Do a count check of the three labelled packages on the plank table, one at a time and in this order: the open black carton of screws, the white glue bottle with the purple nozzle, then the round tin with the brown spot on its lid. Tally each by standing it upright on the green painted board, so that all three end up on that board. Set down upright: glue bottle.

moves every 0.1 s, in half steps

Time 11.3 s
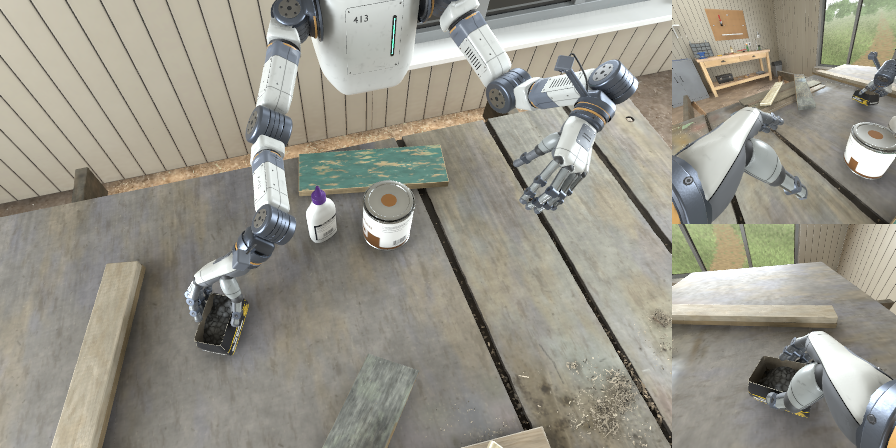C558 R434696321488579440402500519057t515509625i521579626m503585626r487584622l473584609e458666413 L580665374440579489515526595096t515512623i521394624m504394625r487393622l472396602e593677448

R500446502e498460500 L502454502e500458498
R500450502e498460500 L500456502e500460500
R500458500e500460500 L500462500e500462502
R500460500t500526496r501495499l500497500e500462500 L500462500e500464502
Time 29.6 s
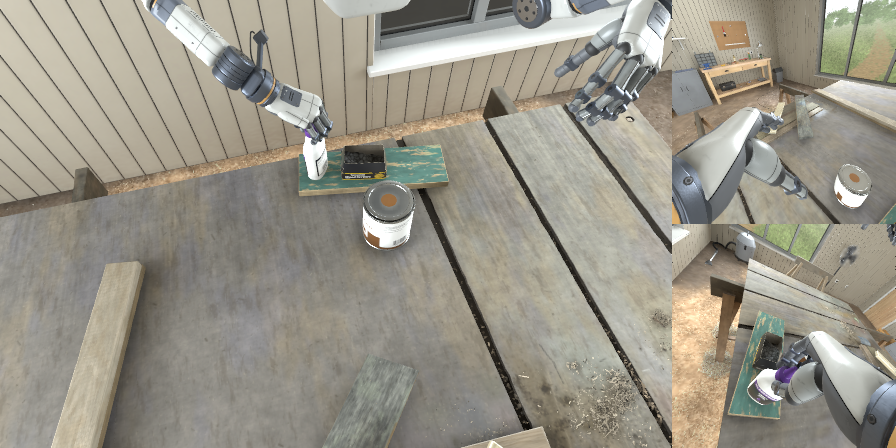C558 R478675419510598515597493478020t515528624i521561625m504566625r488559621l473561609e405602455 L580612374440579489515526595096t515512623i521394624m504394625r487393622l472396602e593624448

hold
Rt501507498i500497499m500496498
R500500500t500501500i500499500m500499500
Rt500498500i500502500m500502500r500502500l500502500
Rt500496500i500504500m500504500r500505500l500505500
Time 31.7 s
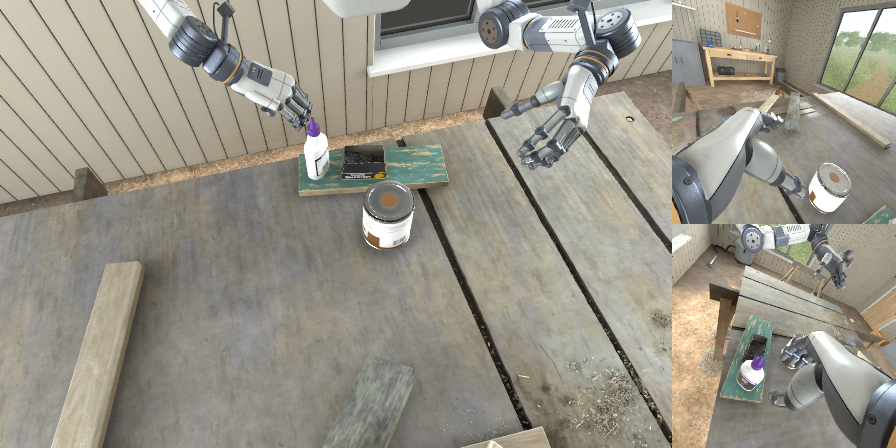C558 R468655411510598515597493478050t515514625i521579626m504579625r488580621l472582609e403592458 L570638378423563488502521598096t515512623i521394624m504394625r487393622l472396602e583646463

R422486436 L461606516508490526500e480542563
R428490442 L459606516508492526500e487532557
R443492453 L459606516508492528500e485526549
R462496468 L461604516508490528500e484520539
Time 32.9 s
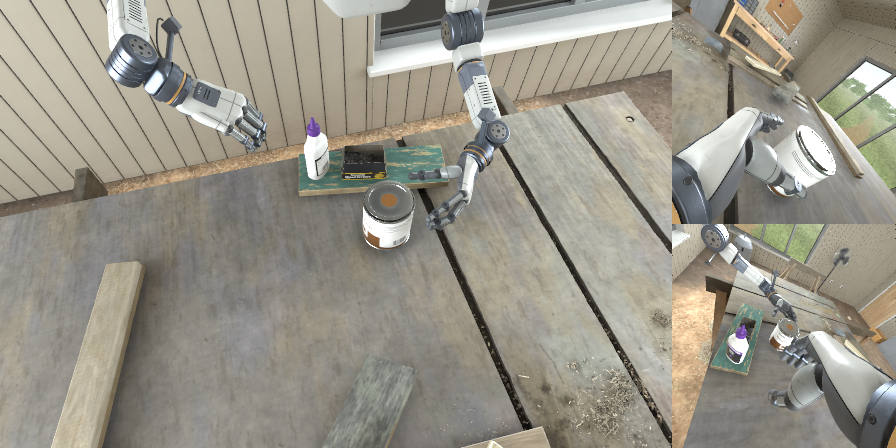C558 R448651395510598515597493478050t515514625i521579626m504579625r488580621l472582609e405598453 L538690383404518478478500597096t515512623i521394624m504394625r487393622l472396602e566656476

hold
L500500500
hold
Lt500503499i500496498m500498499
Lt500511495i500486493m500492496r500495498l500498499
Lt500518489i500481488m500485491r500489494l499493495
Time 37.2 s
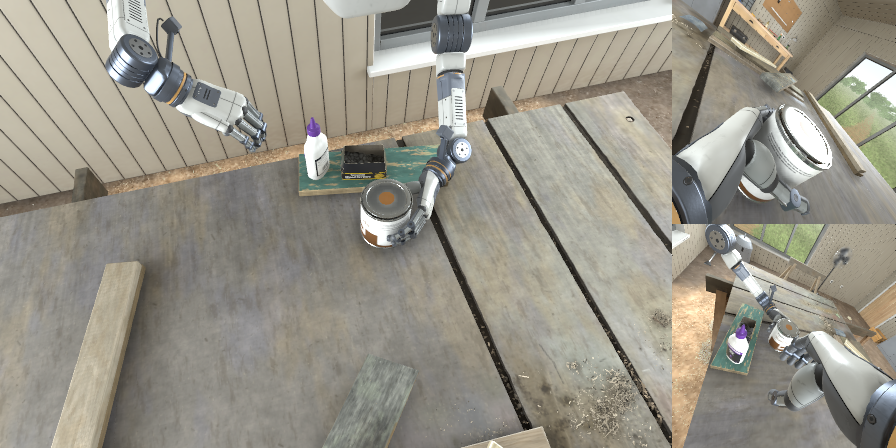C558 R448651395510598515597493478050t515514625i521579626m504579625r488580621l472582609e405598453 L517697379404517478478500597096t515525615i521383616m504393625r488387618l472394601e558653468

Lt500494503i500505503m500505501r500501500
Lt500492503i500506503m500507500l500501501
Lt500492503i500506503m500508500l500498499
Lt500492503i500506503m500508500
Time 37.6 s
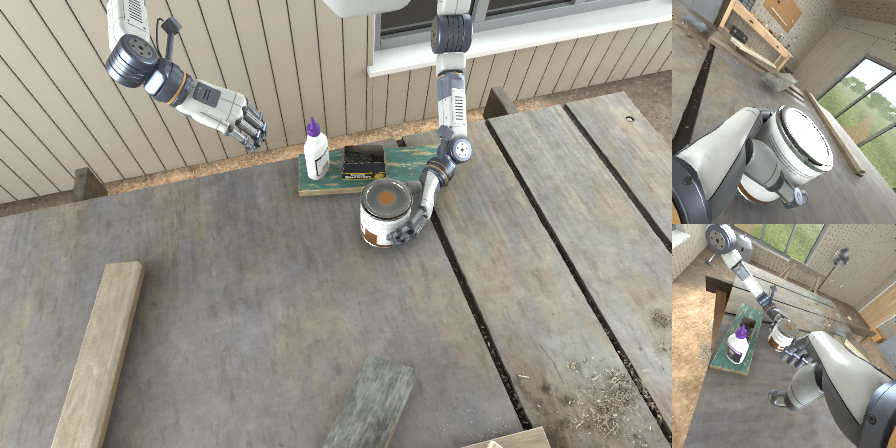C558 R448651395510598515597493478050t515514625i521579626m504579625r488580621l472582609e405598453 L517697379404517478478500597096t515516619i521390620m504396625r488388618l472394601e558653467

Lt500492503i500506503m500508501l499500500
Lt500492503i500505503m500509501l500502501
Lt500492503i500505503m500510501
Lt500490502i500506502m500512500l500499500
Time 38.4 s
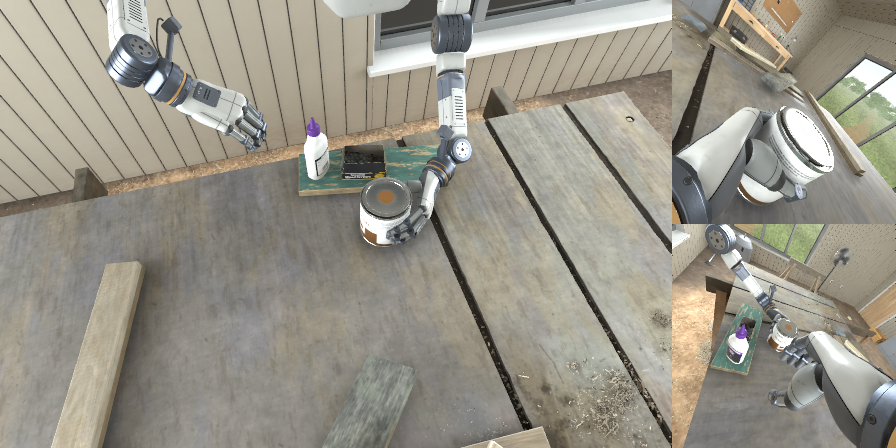C558 R448651395510598515597493478050t515514625i521579626m504579625r488580621l472582609e405598453 L517697379404517478478500597096t515512622i521394623m504398625r488389618l472398603e558653468

hold
Lt500481503i500511503m500514500l500502501
hold
Lt500478503i500512503m500515500l499502501
hold
Lt499476503m500515500
Lt499475503i499512503m500516500l500502501
Lt499473503i499513503
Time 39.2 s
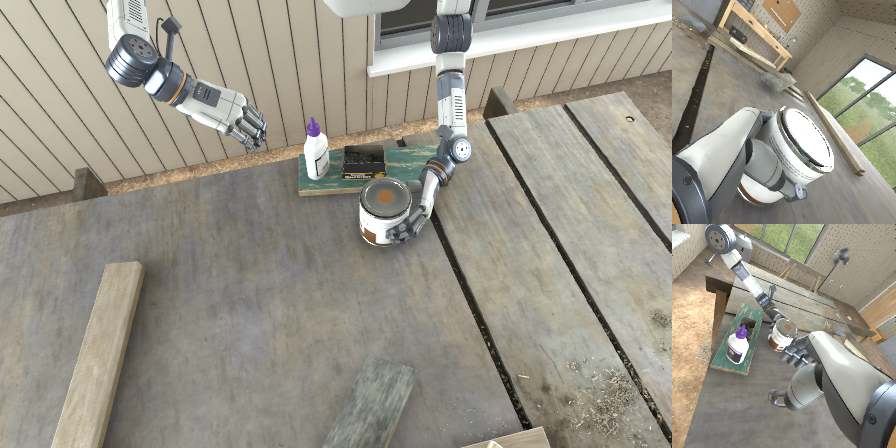C558 R448651395510598515597493478050t515514625i521579626m504579625r488580621l472582609e405598453 L517697379404517478478501598096t516512622i521395624m504399625r488390618l472400605e558653468

hold
Lt499472503i500515504m501518500
Lt498471502i500516504m501519500r500501501l500502501
hold
L502494498t498469502i500519504m500520500
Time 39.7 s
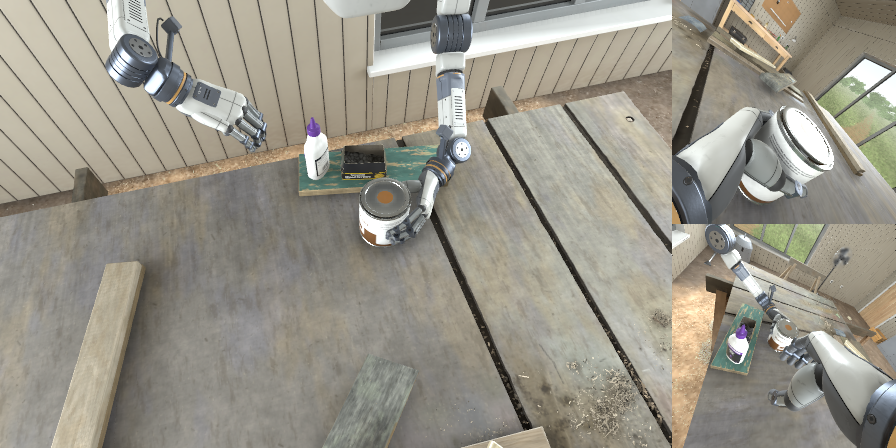C558 R448651395510598515597493478050t515514625i521579626m504579625r488580621l472582609e405598453 L517697379404517478478501598096t516511623i521393623m504397625r488390619l473400604e558653468

L504480496t498469501i500520504m500522499r500502501l500502501
L508458498t498469501i500522504r500503501l500502501e526516537
L514432505t499468501i501523505m502525499e543518552
L529422520
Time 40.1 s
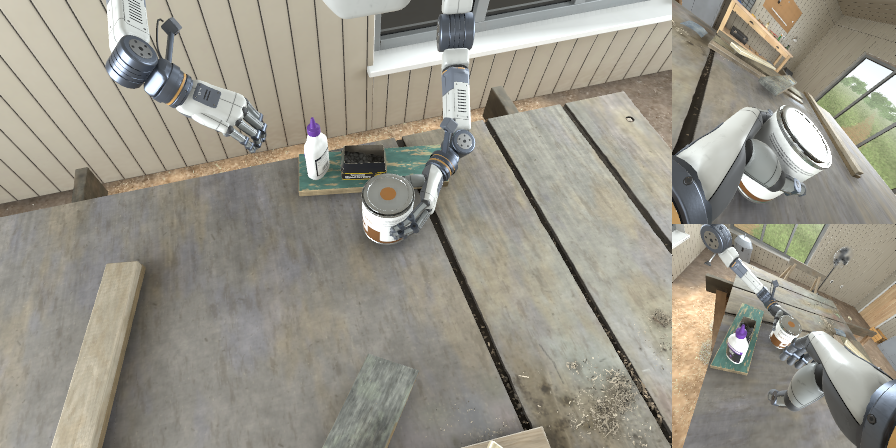C558 R448651395510598516597493478050t515514625i521579626m504579625r488580621l472582609e405598453 L519690380404518478478500597096t515509623i520392622m503394625r488392620l472397603e563656475

L554434537t499467500i501525505m502527499r500511503
L571456550t499465500i501526505
L574476562
L568486572t499463500i501527505m502528499r500508502
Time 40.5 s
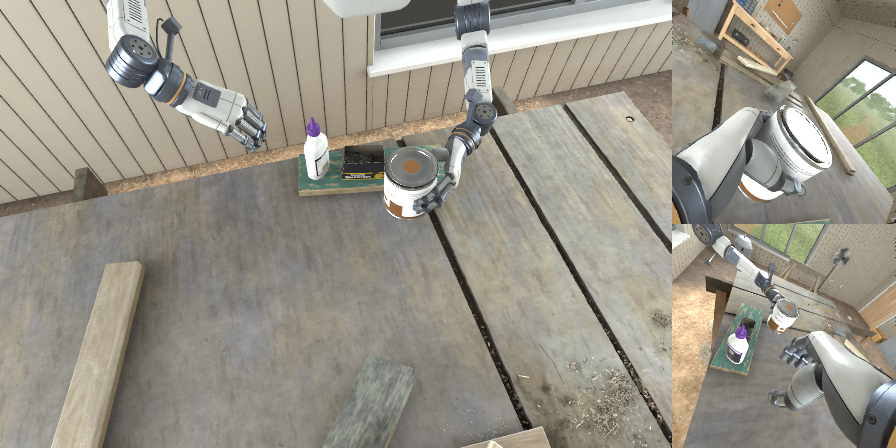C558 R448651395510598516597493478050t515514625i521579626m504579625r488580621l472582609e405598453 L532682390404518478477499597096t515508623i520393622m503395625r488394621l472398603e575658489

L553492585
L535494592t501461500m502527499l501504502
L516496597
L507504590t502458499i501526504
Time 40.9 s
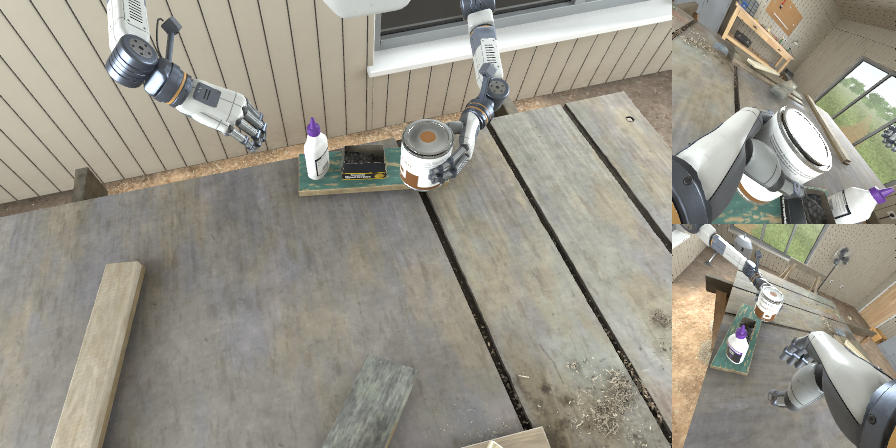C558 R448651395510598516597493478050t515514625i521579626m504579625r488580621l472582609e405598453 L541682407404518478477499597096t513509623i520395623m503397625r488396621l472398604e579656508

L502520574
L503528548
L499528524
L500520508t500458499i501528505m502529499l500504502
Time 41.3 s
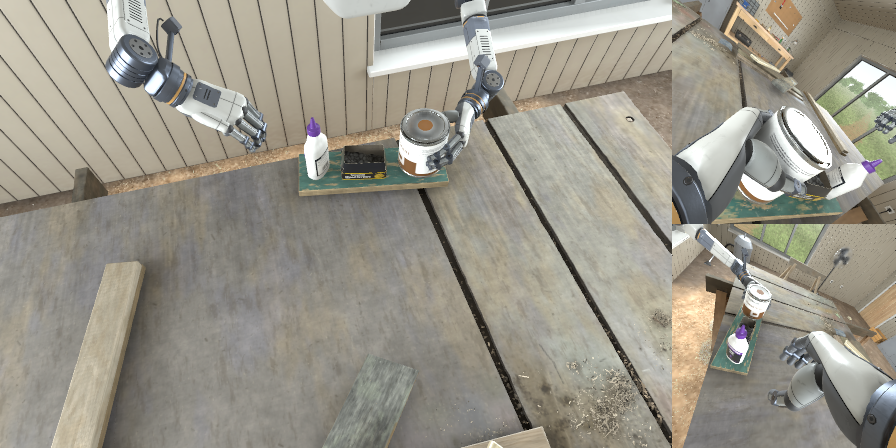C558 R448651395510598515597493478050t515514625i521579626m504579625r488580621l472582609e405598453 L541688421404518478477500597096t515509623i520394622m503395625r487395621l472398604e576655516

hold
hold
hold
hold
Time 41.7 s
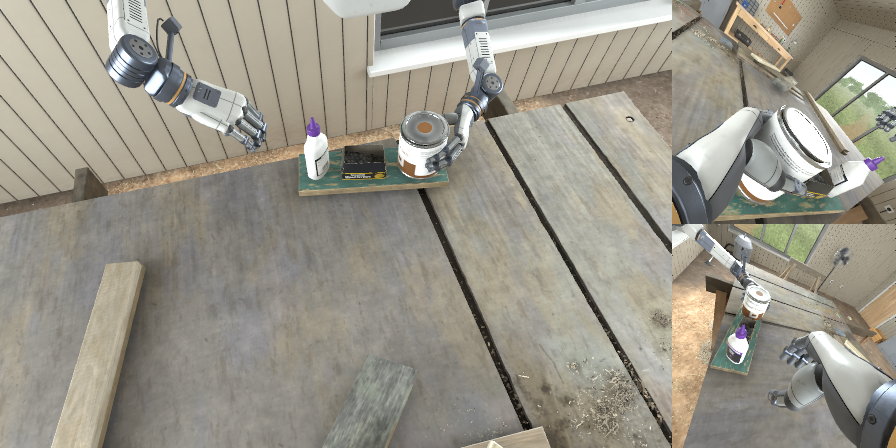C558 R448651395510598515597493478050t515514625i521579626m504579625r488580621l472582609e405598453 L541689421404517478477500597096t516509623i520393622m503395625r487395621l472398604e575655516

L500500500t498458499i501530505r499508502l501505502
L500502504
L500504506
L500506504t497459499m503529498r500507502l501506503
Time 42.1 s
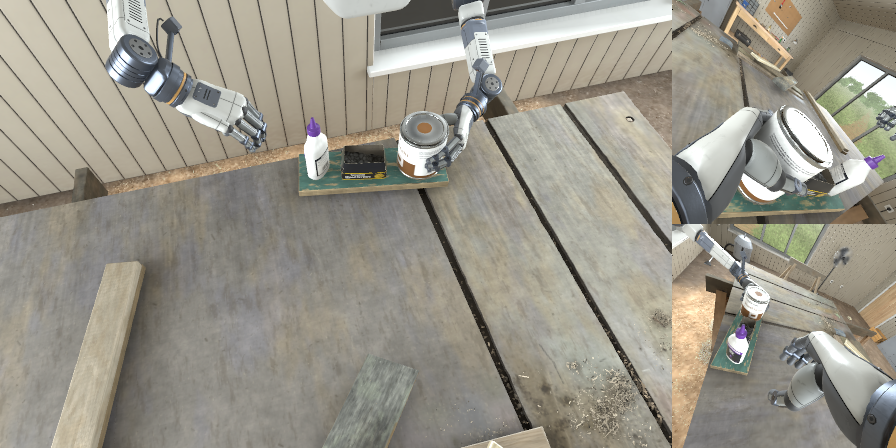C558 R448651395510598515597493478050t515514625i521579626m504579625r488580621l472582609e405598453 L541690422404517478477500597096t516509623i520393622m503395625r487395621l472399604e575656516

L500508500
L500508500
L500508500
L500508500t496459499r500506501l500505502
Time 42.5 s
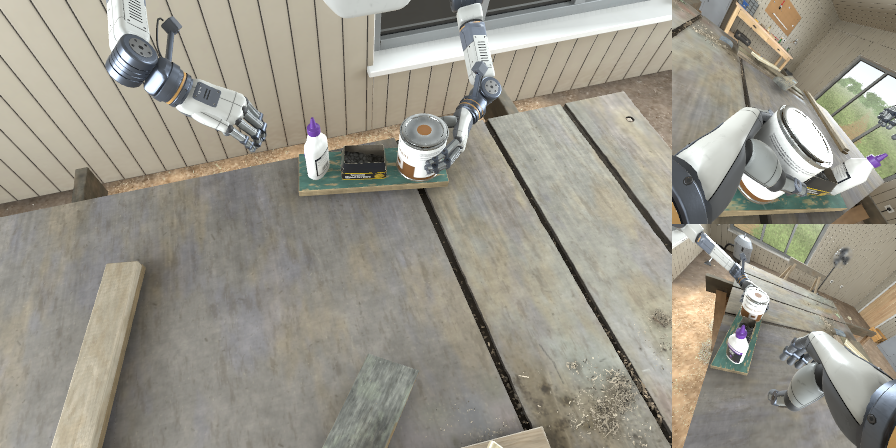C558 R448651395510598515597493478050t515514625i521579626m504579625r488580621l472582609e405598453 L541692422404517478478501597096t516509623i520393623m504395625r488395622l472399604e574656514

L500496500500500500500
L500496500502500500500
Lt495459499l501507503
hold
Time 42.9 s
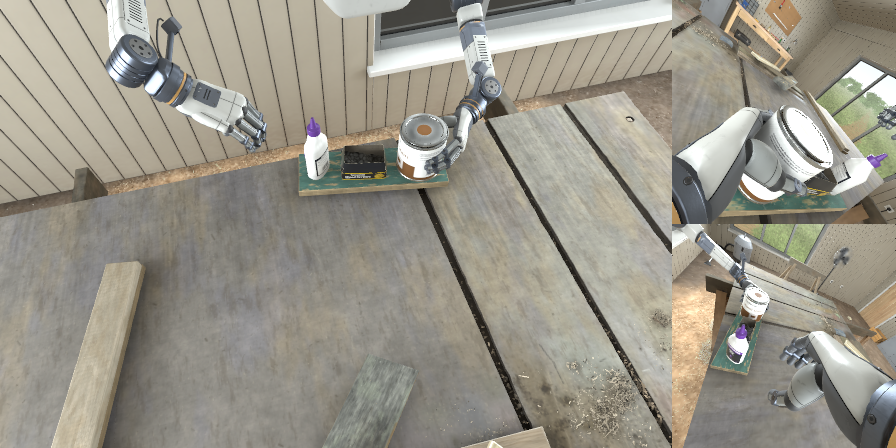C558 R448651395510598515597493478050t515514625i521579626m504579625r488580621l472582609e405598453 L541692422404517478478500597096t516510623i520393623m503395625r488395621l472399604e574656515

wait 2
Lt495462500i501529505m502524500l500505502
L500500500t497482503i501514504m501514501r500503501l500503502
L500500500502500500500t500501500i500500501m500499500r500499500l500499500
Lt500502500i500498499m500498499r500497500l500498499
Lt501501500i500497497m500495498r500495498l500496498
Lt502506497i500487491m500489493r500489494l500490494
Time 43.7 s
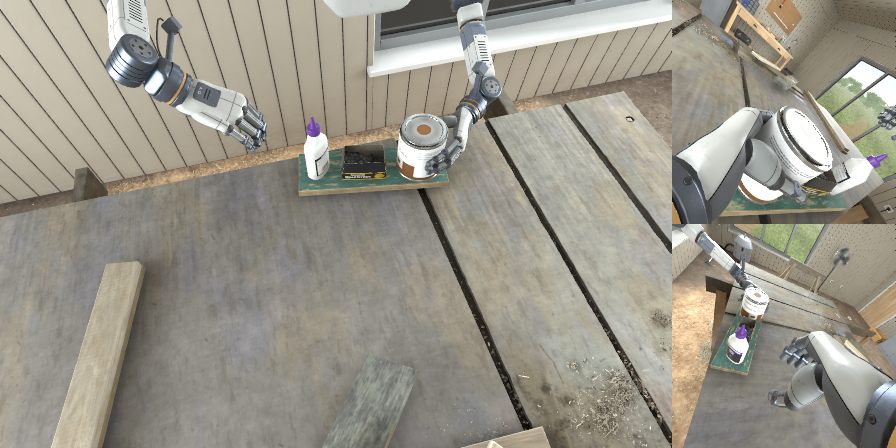C558 R448651395510598515597493478050t515514625i521579626m504579625r488580621l472582609e405598453 L541692422404517478478500597096t514516621i520391621m503393625r488392621l472397603e574656515

Lt503517490i501479484m500478485r500480485l498479482
Lt502523481i501483487m501482487
Lt497516486i501492494r500489491l498488488
Lt498504495i500500501
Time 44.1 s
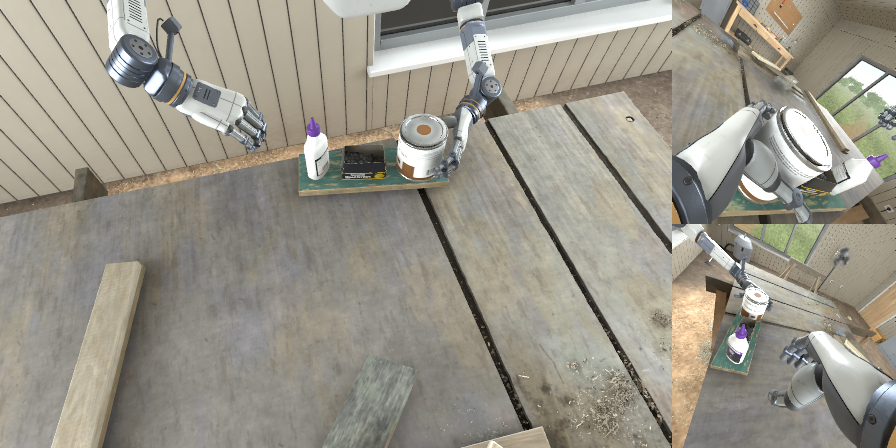C558 R448651395510598515597493478050t515514625i521579626m504579625r488580621l472582609e405598453 L541692421404517478478500597096t516537607i521371607m504372611r488373607l470378587e574656515

Lt499498501r500499500
L508500504t501497502
L522496507
L543490510t500499501
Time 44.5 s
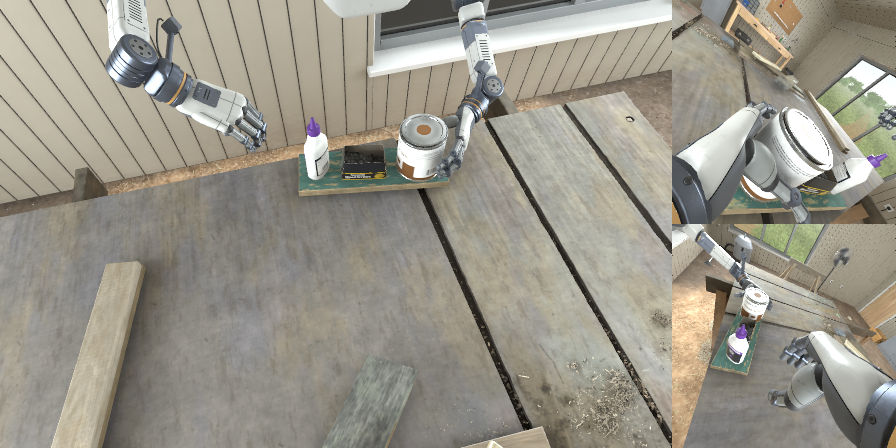C558 R448651395510598515597493478050t515514625i521579626m504579625r488580621l472582609e405598453 L543692422404517478478499597096t515535608i521373609m504372610r488372607l470378587e575656515

L563484514
L577478518
L581470519
L579462519
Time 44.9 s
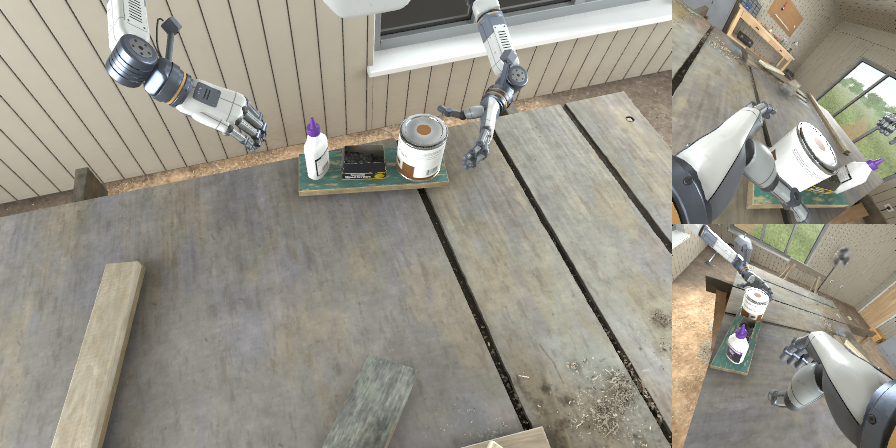C558 R448651395510598515597493478050t515514625i521579626m504579625r488580621l472582609e405598453 L557688425404517478477500597096t515534609i521373609m504372610r488372607l470378587e583652517

L571454516
L553458511
L535468508
L518480505
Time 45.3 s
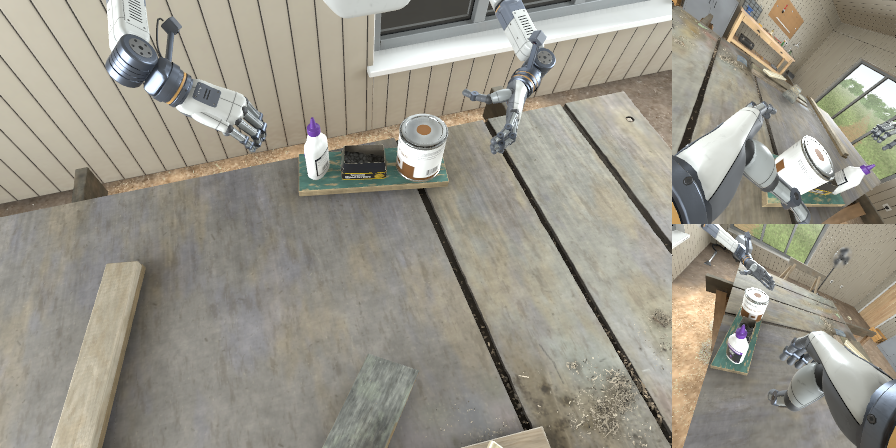C558 R448651395510598515597493478050t515514625i521579626m504579625r488580621l472582609e405598453 L570679428404518478478499597096t515534609i521373609m504372610r488372607l470378587e589648520

hold
hold
hold
hold
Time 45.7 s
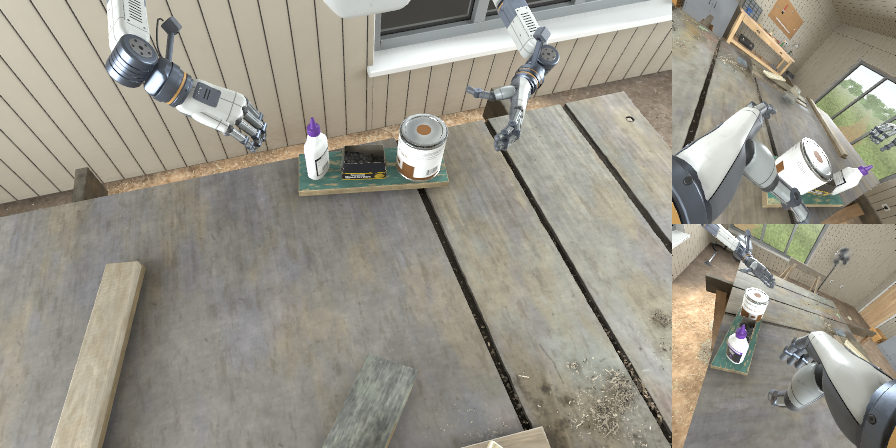C558 R448651395510598515597493478050t515514625i521579626m504579625r488580621l472582609e405598453 L572677429404517478478500597096t515534609i521373609m504372610r488372607l470378587e590648521

hold
hold
hold
hold
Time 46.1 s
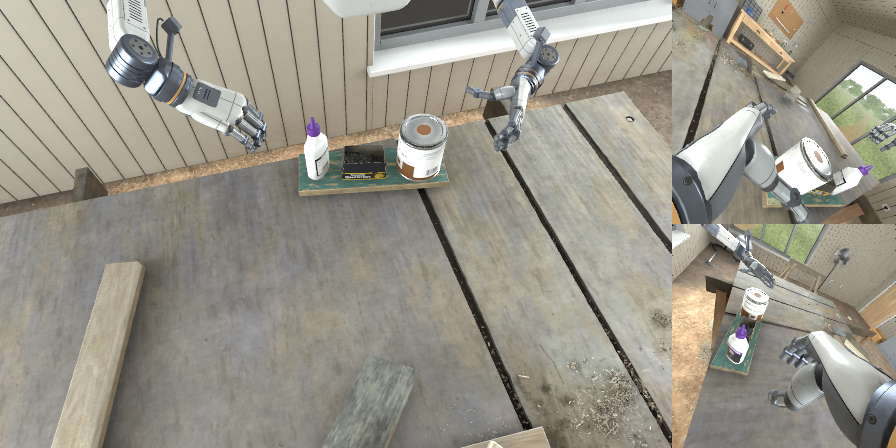C558 R448651395510598515597493478050t515514625i521579626m504579625r488580621l472582609e405598453 L572677429404517478478500597096t515534609i521373609m504372610r488372607l470378587e590648521

done
